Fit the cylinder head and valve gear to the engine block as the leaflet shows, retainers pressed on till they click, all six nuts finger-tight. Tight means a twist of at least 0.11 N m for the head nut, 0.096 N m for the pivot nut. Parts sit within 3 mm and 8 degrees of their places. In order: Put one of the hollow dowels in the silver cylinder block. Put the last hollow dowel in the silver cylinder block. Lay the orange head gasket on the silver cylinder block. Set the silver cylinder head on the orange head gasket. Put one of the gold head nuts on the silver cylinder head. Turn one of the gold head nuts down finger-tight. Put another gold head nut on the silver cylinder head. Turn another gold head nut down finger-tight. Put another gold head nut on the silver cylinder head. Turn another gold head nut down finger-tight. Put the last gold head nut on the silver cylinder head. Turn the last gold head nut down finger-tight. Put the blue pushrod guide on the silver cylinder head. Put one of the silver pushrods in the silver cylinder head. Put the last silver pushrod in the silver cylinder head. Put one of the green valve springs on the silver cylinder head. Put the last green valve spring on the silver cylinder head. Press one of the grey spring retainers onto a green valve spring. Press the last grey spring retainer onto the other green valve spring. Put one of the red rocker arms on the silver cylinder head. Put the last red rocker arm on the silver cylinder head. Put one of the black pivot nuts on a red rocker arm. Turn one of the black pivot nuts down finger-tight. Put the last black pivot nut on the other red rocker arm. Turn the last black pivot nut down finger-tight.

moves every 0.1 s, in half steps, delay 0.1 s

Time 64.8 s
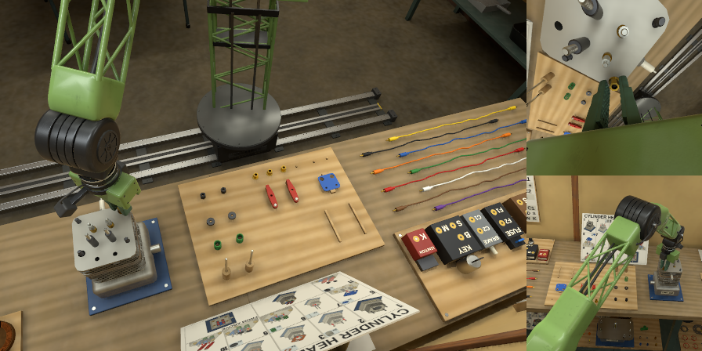C558 R437670328500600500406500533017e460541420

R500500500500418500500
R500500500500418500500
R500500500500418500500
R500500500500418500500
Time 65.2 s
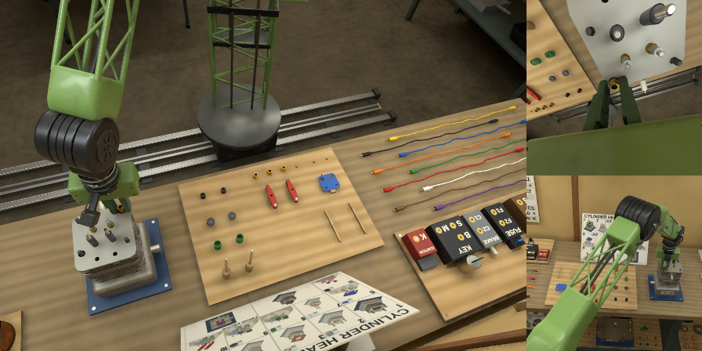C558 R437670328500600500407500464017e460541420

R500500500501418502500
R500500500501418502500
R500500500500420500500
R500500500500420500500
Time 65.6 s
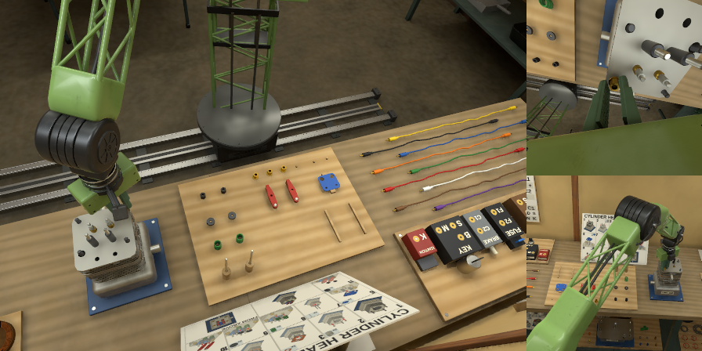C558 R437670328500600500439500421017e460541420

R500500500500418500500
R500500500500418500500
R500500500500418500500
R500500500500418500500
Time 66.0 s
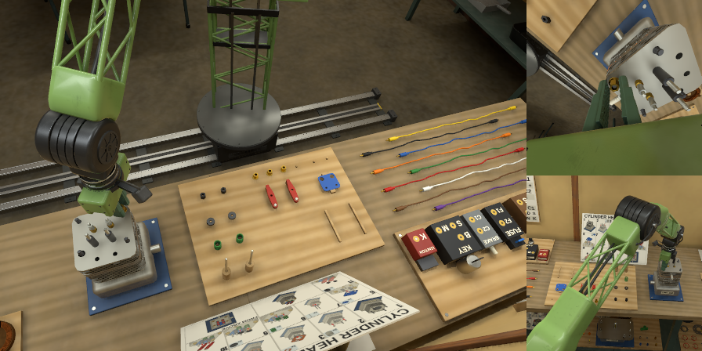C558 R437670328500600500504500400017e460541420

R500500500500426500500
R500500500500456500500
hold
hold
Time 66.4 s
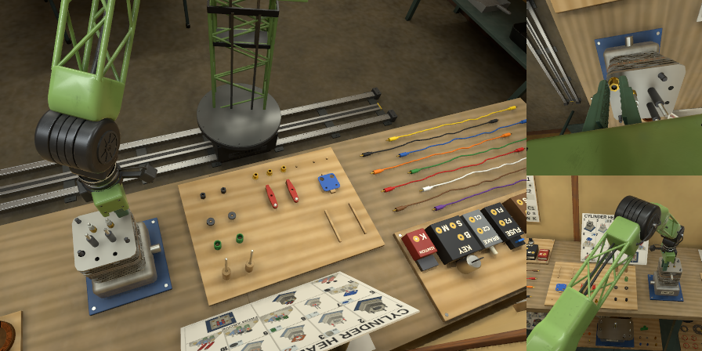C558 R437670328500600500545500411017e460541420

R500500500500500500483
hold
hold
hold
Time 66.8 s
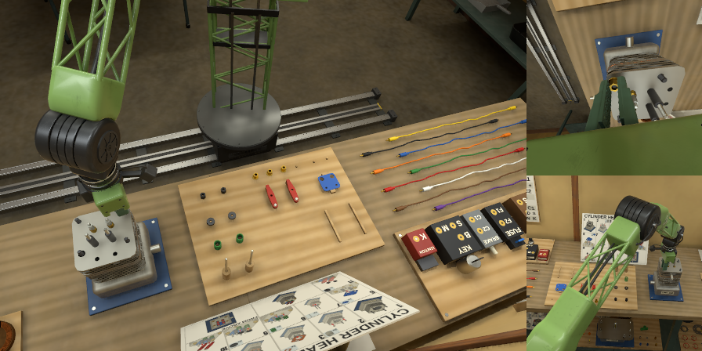C558 R437670328500600500546500411013e460541420

hold
R500500500500522500500
R500500500500556500500
R500500500500576500500
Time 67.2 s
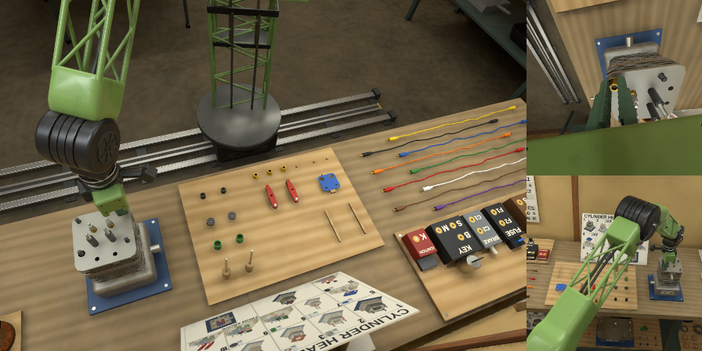C558 R437670328500600500534500406012e460541420

R500500500500582500500
R500500500500582500500
R500500500500582500500
R500500500500582500500
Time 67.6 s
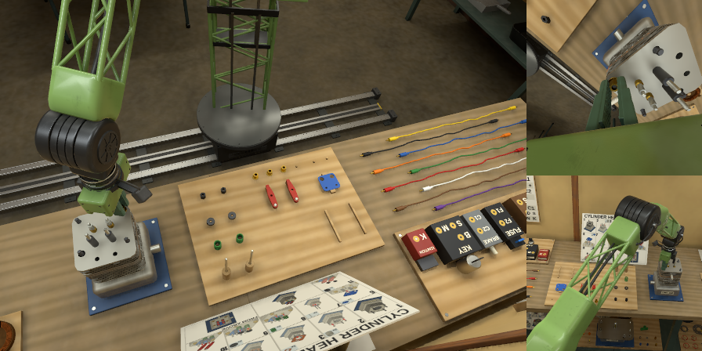C558 R437670327500600500481500402012e460541420

R500500500500582500500
R500500500500582500500
R500500500500582500500
R500500500500582500500
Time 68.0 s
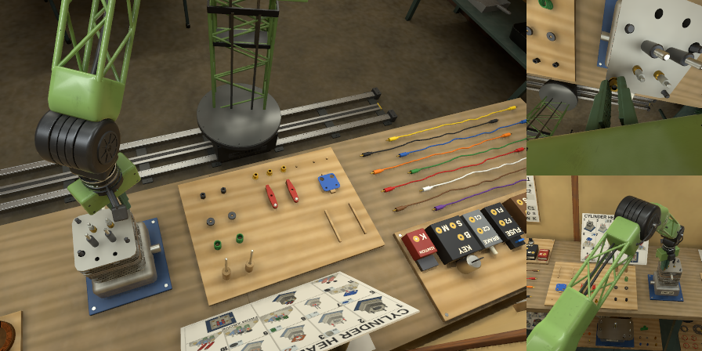C558 R437670327500600500427500432012e460541420

R501500502500582500500
R501500502500580500500
R501500502500580500500
R501500502500582500500
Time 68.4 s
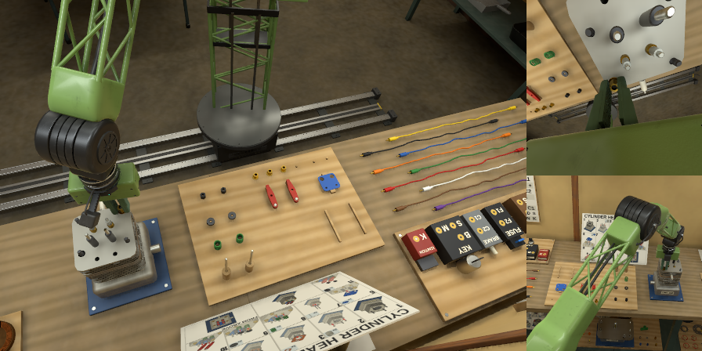C558 R437670327500600500401500487012e460541420

R501500502500582500500
R501500502500582500500
R501500502500582500500
R501500502500582500500
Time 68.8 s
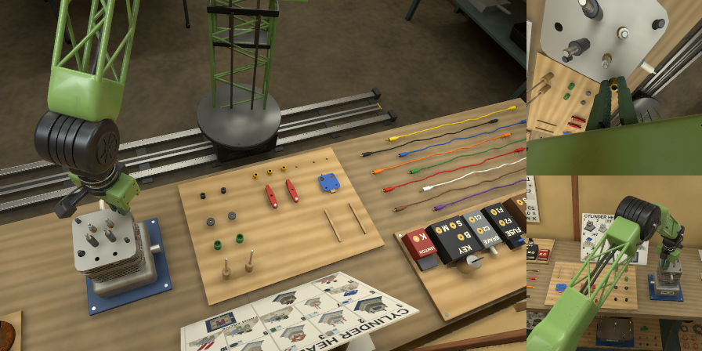C558 R437670327500600500412500547012e460541420

R503500501500582500500
R503500501500582500500
R503500501500582500500
R503500501500582500500
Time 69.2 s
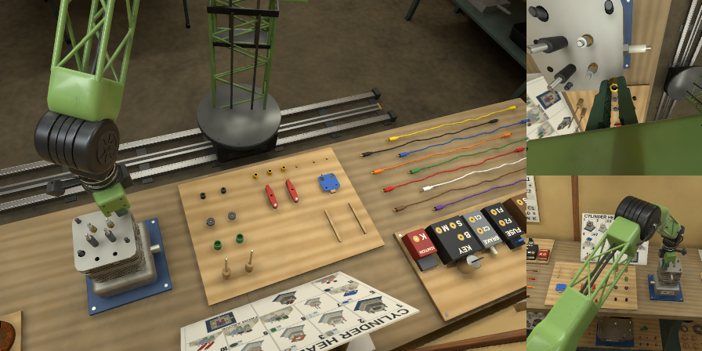C558 R437670327500600500456500590012e460541420

R502500499500582500500
R502500499500582500500
R502500499500582500500
R502500499500582500500
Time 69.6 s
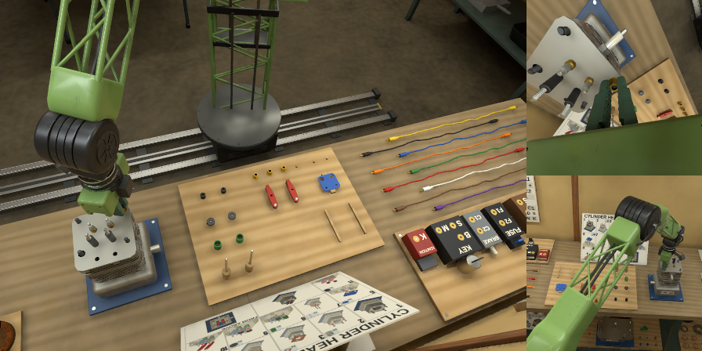C558 R437670328500600500517500599012e460541420

R502500499500582500500
R502500499500582500500
R502500499500582500500
R502500499500582500500
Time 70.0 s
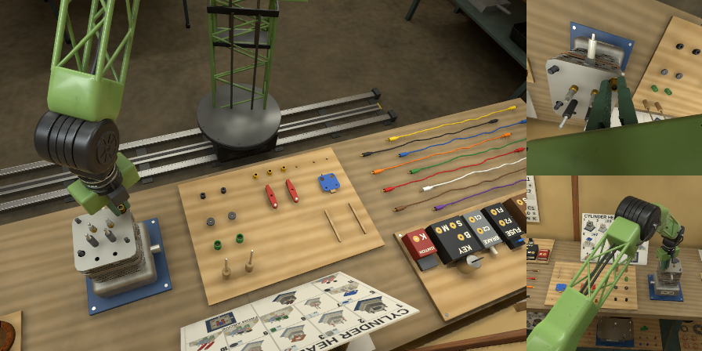C558 R437670328500600500571500570012e460541420

R502500499500580500500
R502500499500580500500
R501500497500576500500
R501500497500548500500
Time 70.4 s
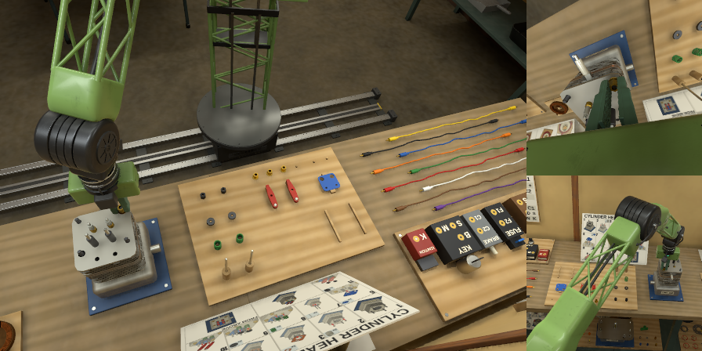C558 R437670328500600500599500516012e460541420

hold
R501500497500502500500
hold
R501500497498500501514
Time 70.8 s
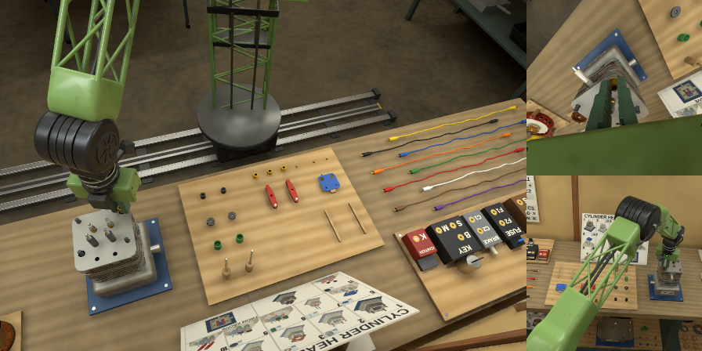C558 R437670328500600501600500494012e460541420

R499500498498498501505
R499500498500498500500
R500500500
R500500500500494500500
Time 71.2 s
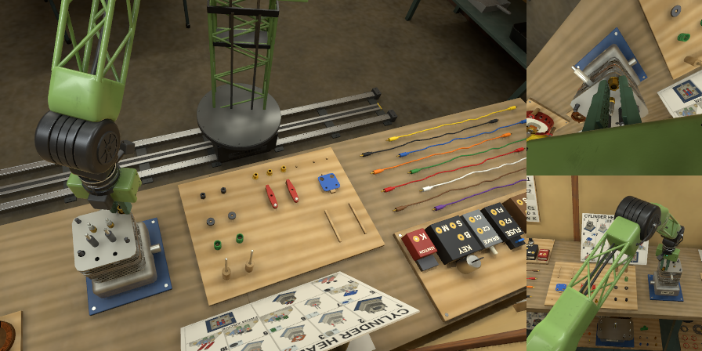C558 R437670327500600500600500495017e460541420

R500500500500466500500
R500500500500434500500
R500500500500420500500
R500500500500418500500
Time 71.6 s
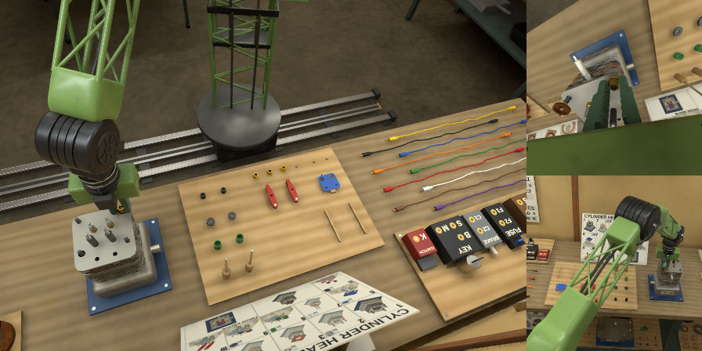C558 R437670327500600500594500535017e460541420

R500500500500418500500
R500500500500418500500
R500500500500418500500
R500500500500418500500
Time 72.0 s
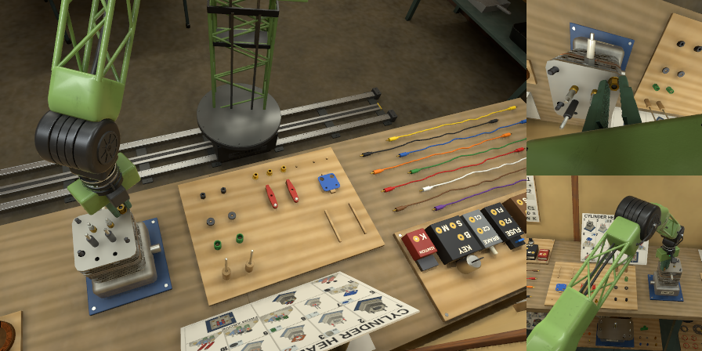C558 R437670327500600500562500579017e460541420

R500500500500418500500
R500500500500418500500
R500500500500420500500
R500500500500420500500
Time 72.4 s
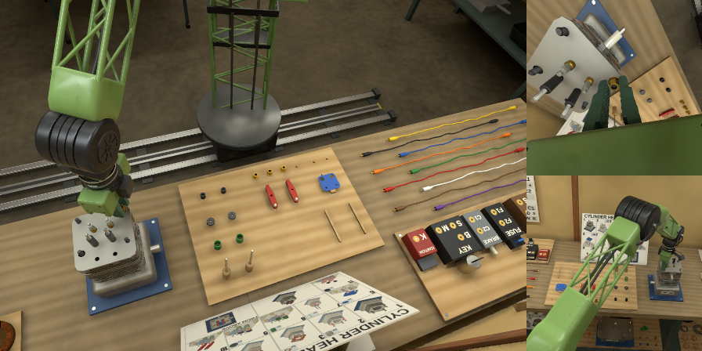C558 R437670327500600500504500600017e460541420

R500500500500418500500
R500500500500418500500
R500500500500418500500
R500500500500418500500
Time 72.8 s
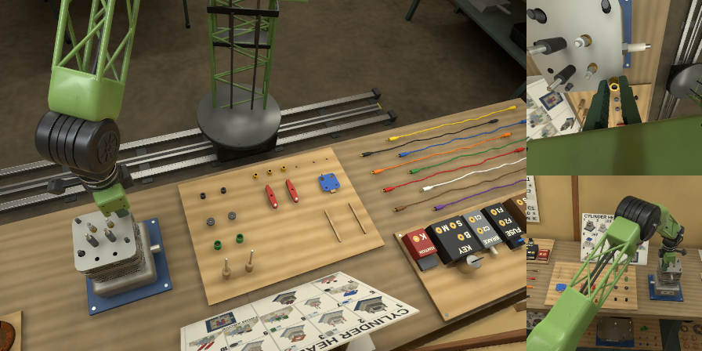C558 R437670327500600500439500579017e460541420

R500500500500418500500
R500500500500418500500
R500500500500418500500
R500500500500418500500
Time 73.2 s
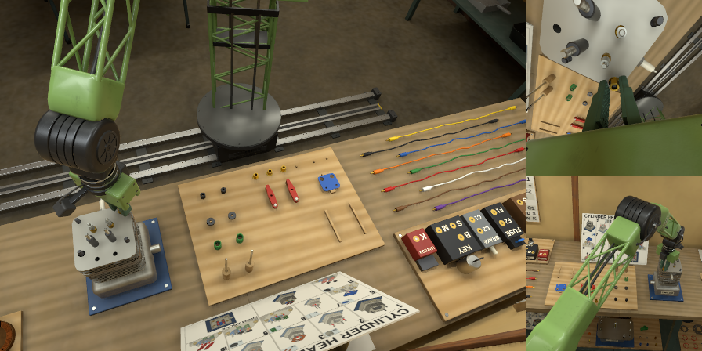C558 R437670327500600500407500536017e460541420

R500500500500418500500
R500500500500418500500
R500500500500418500500
R500500500501420502500
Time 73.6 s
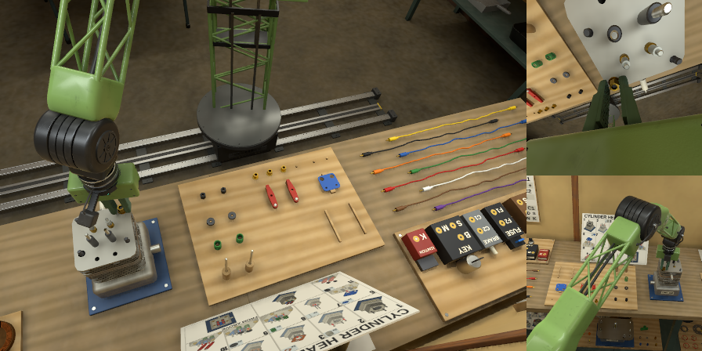C558 R437670327500600500403500474017e460541420

R500500500501420502500
R500500500500418500500
R500500500500418500500
R500500500500418500500
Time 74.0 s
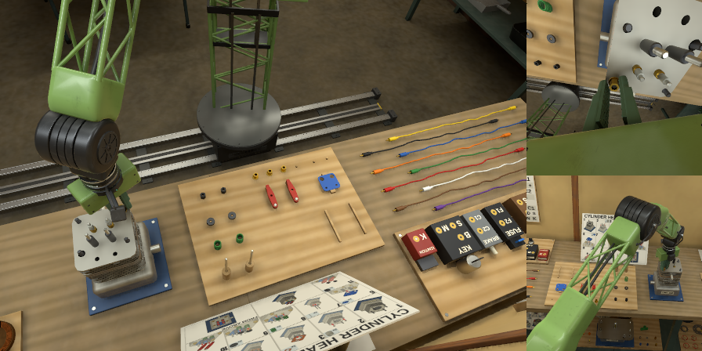C558 R437670327500600500436500423017e460541420

R502500499500418500500
R500500500500418500500
R500500500500418500500
R500500500500418500500
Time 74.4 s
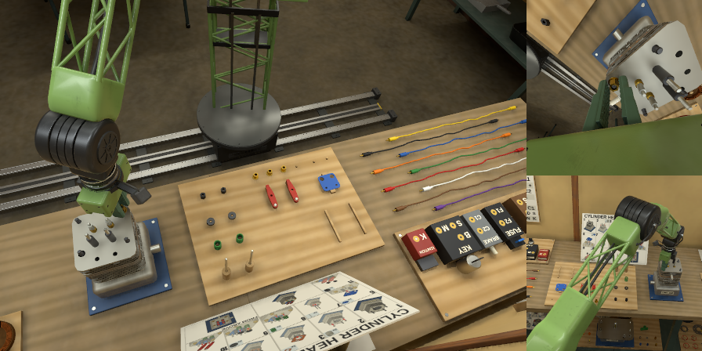C558 R437670327500600500493500400017e460541420

R500500500500418500500
R500500500500434500500
R500500500500468500500
R500500500500492500500
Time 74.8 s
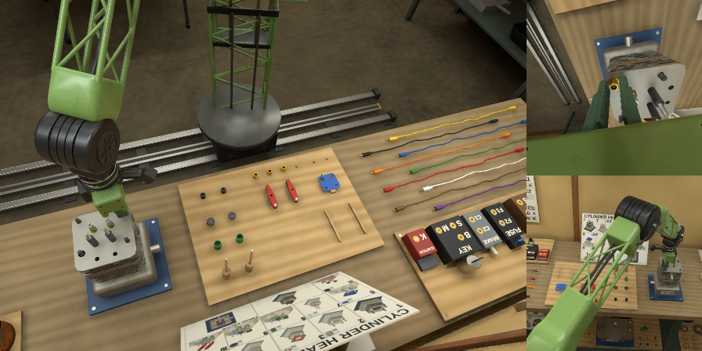C558 R437670327500600500544500410017e460541420

hold
hold
R500500500500500500483
hold
hold
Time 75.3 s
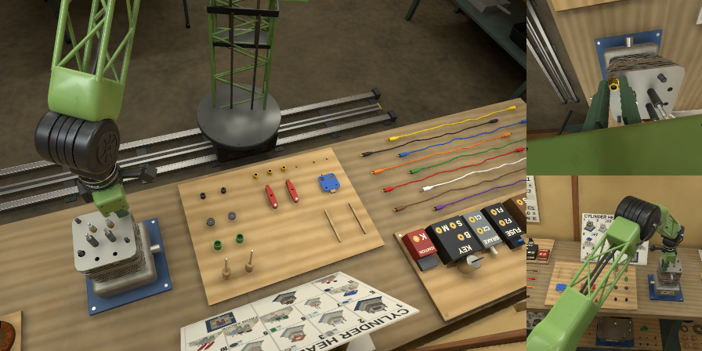C558 R437670327500600500545500411016e460541420

R500500500
hold
hold
R500500500500516500500
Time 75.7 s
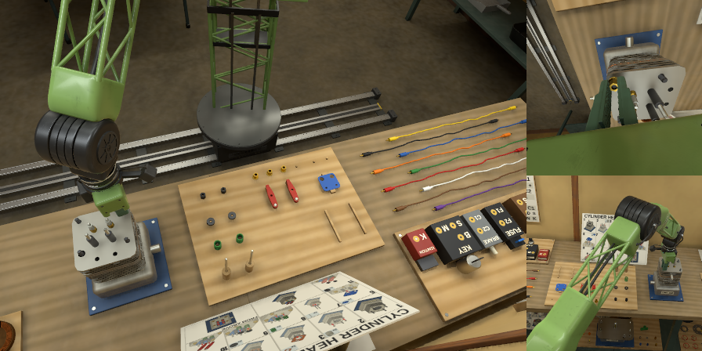C558 R437670328500600500545500411012e460541420

R500500500500548500500
R500500500500572500500
R500500500500582500500
R500500500500582500500
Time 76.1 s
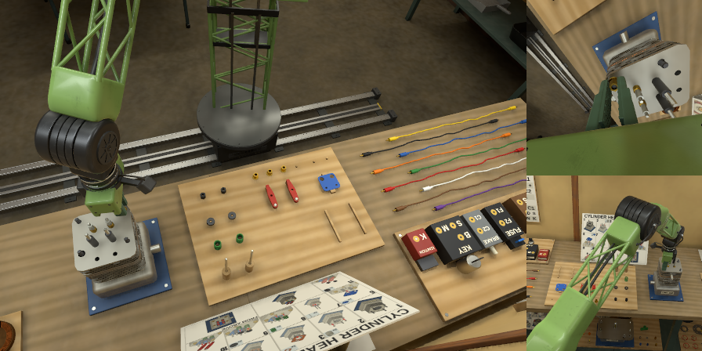C558 R437670327500600500499500400012e460541420

R500500500500582500500
R500500500500582500500
R500500500500582500500
R500500500500582500500
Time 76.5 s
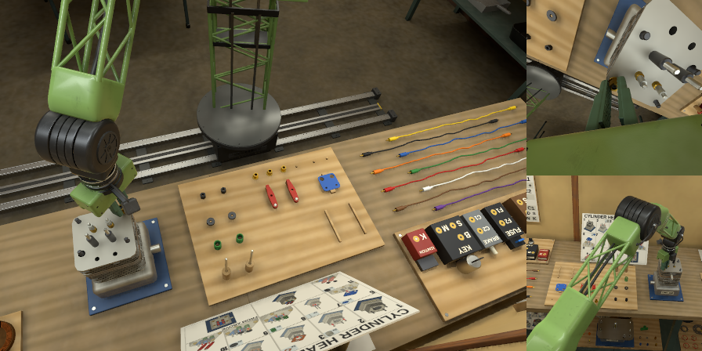C558 R437670327500600500441500419012e460541420

R500500500500582500500
R500500500500582500500
R500500500500582500500
R500500500500582500500
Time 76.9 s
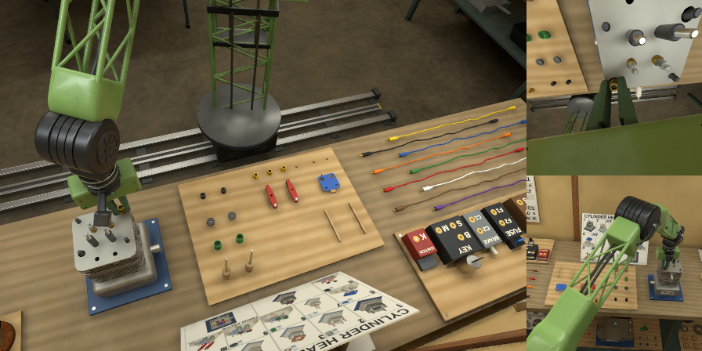C558 R437670327500600500408500461012e460541420

R500500500500582500500
R500500500500582500500
R500500500500582500500
R500500500500582500500
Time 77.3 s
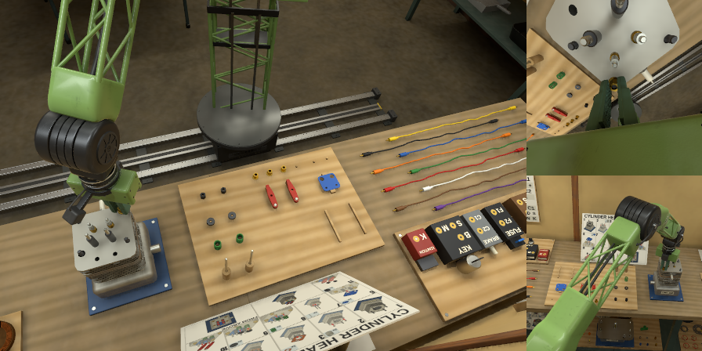C558 R437670327500600500403500523012e460541420

R500500500500582500500
R500500500500580500500
R500500500500580500500
R500500500500582500500
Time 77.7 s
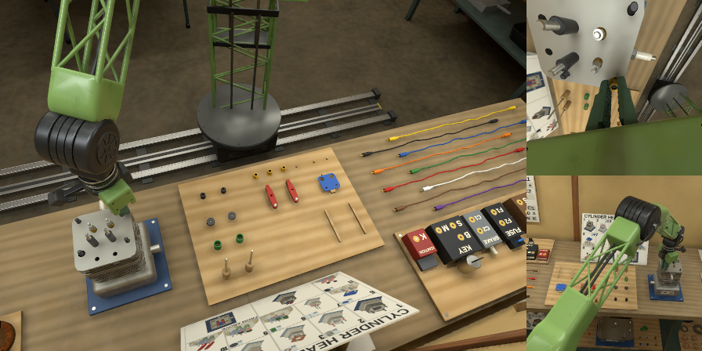C558 R437670327500600500434500575012e460541420

R502500499500582500500
R502500499500582500500
R500500500500582500500
R500500500500582500500
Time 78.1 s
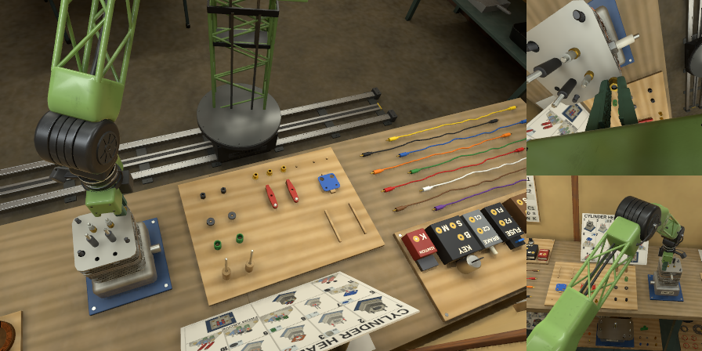C558 R437670327500600500490500600012e460541420

R500500500500582500500
R502500499500582500500
R502500499500582500500
R502500499500582500500
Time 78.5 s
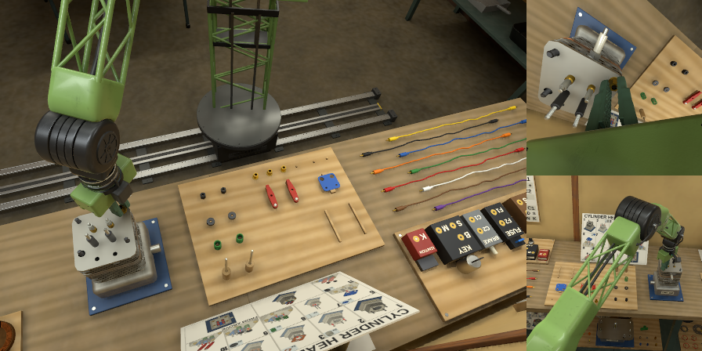C558 R437670328500600500557500582012e460541420

R500500500500582500500
R500500500500582500500
R502500499500582500500
R502500499500582500500
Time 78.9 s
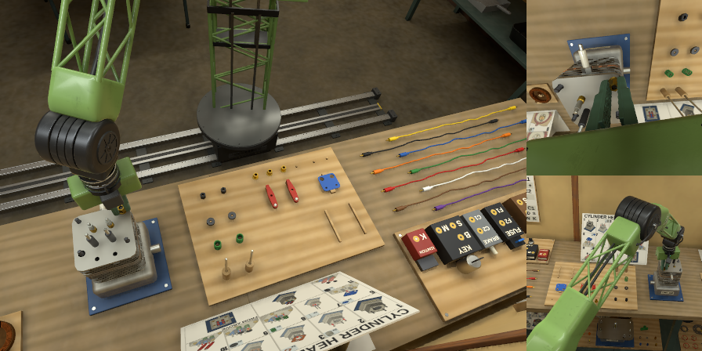C558 R437670328500600500594500534012e460541420

R502500499500580500500
R500500500500554500500
hold
hold
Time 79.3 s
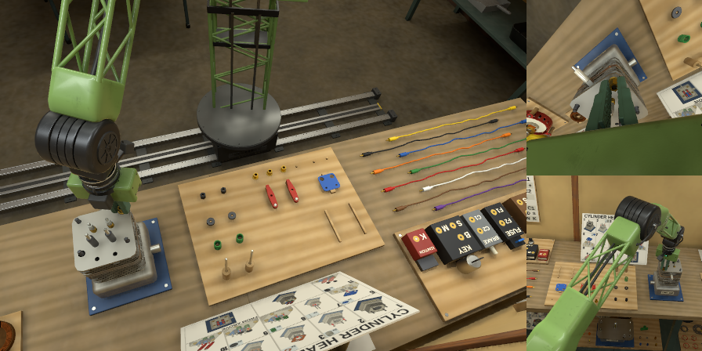C558 R437670328500600500600500495012e460541420

R502500499500500500514
R502500499500500500505
hold
hold
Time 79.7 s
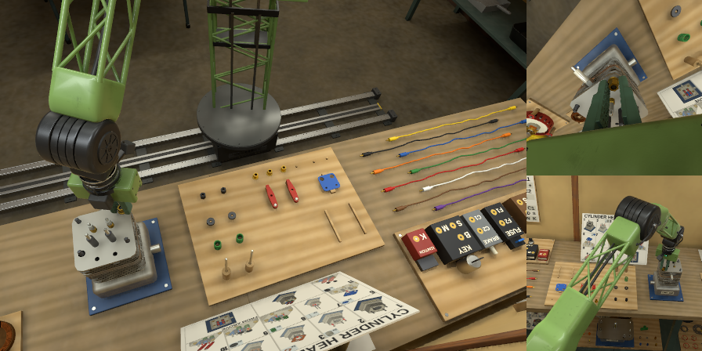C558 R437670327500600500600500495017e460541420

R498500501500498500500
R498500501500472500500
R500500500500440500500
R500500500500422500500
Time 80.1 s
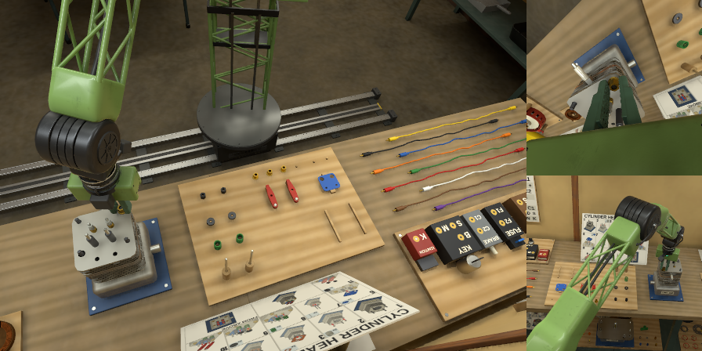C558 R437670328500600500600500510017e460541420

R500500500500418500500
R500500500500420500500
R500500500500420500500
R500500500500418500500
